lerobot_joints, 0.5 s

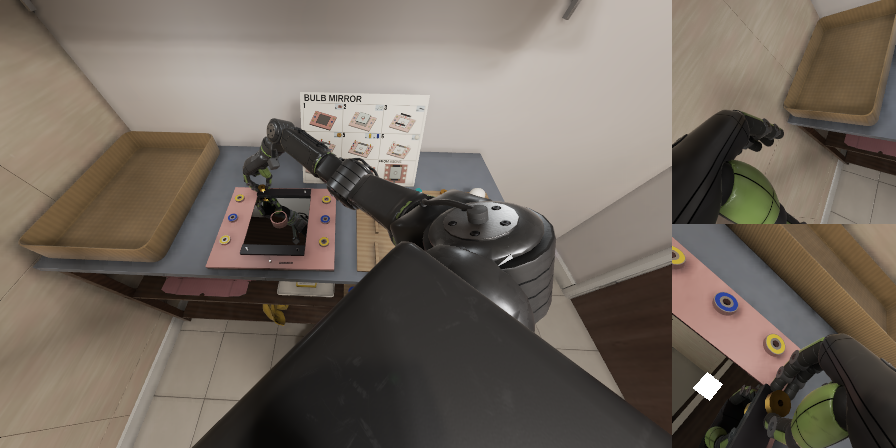R joints 56 20 -25 38 62 -68 -58, 652 -248 52, 1 0 -100, 64 77 1, 20, tips 15 29 124, 23 63 125, 6 63 125, -10 43 56, -22 42 51. L joints 114 62 -73 111 86 -97 48, 442 274 450, 0 0 -100, -100 0 0, 96, tips 15 12 123, 21 -106 124, 4 -106 125, -13 -107 122, -28 -104 102. Torso joints 461. Base. Head -44 55. Camera 76 -49 619, 41 -40 -82, -69 -72 0
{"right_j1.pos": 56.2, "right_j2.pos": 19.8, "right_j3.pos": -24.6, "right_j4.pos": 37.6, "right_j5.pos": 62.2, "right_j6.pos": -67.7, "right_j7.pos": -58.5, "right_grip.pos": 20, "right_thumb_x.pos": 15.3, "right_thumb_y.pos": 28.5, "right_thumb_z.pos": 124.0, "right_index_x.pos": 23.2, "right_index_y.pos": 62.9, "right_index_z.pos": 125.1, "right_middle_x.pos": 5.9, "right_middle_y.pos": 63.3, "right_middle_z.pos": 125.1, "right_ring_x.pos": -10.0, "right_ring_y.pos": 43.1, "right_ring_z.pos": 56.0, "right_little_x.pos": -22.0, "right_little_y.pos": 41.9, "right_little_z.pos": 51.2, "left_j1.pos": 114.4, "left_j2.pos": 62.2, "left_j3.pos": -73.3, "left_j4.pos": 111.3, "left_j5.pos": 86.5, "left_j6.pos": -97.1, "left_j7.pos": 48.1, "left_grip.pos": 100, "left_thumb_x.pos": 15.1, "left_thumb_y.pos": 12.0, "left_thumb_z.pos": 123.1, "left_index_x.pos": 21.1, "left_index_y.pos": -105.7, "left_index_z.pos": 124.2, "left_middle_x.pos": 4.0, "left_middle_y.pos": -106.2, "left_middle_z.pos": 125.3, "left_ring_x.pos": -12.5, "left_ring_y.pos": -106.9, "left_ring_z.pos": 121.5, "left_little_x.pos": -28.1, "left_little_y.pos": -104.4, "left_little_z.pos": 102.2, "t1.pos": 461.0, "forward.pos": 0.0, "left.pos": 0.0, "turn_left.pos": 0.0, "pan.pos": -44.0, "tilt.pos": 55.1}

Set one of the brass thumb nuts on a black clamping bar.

{"right_j1.pos": 55.0, "right_j2.pos": 19.9, "right_j3.pos": -24.6, "right_j4.pos": 38.7, "right_j5.pos": 61.3, "right_j6.pos": -66.3, "right_j7.pos": -56.2, "right_grip.pos": 5, "right_thumb_x.pos": 16.3, "right_thumb_y.pos": 39.9, "right_thumb_z.pos": 120.9, "right_index_x.pos": 22.4, "right_index_y.pos": 57.8, "right_index_z.pos": 123.7, "right_middle_x.pos": 5.8, "right_middle_y.pos": 58.2, "right_middle_z.pos": 123.1, "right_ring_x.pos": -10.4, "right_ring_y.pos": 42.7, "right_ring_z.pos": 55.9, "right_little_x.pos": -21.3, "right_little_y.pos": 41.1, "right_little_z.pos": 51.1, "left_j1.pos": 114.3, "left_j2.pos": 62.2, "left_j3.pos": -73.3, "left_j4.pos": 111.3, "left_j5.pos": 86.5, "left_j6.pos": -97.1, "left_j7.pos": 48.1, "left_grip.pos": 100, "left_thumb_x.pos": 15.1, "left_thumb_y.pos": 12.0, "left_thumb_z.pos": 123.1, "left_index_x.pos": 21.1, "left_index_y.pos": -105.7, "left_index_z.pos": 124.2, "left_middle_x.pos": 4.0, "left_middle_y.pos": -106.2, "left_middle_z.pos": 125.3, "left_ring_x.pos": -12.5, "left_ring_y.pos": -106.9, "left_ring_z.pos": 121.5, "left_little_x.pos": -28.1, "left_little_y.pos": -104.4, "left_little_z.pos": 102.2, "t1.pos": 461.1, "forward.pos": 0.0, "left.pos": 0.0, "turn_left.pos": 0.0, "pan.pos": -43.8, "tilt.pos": 55.0}
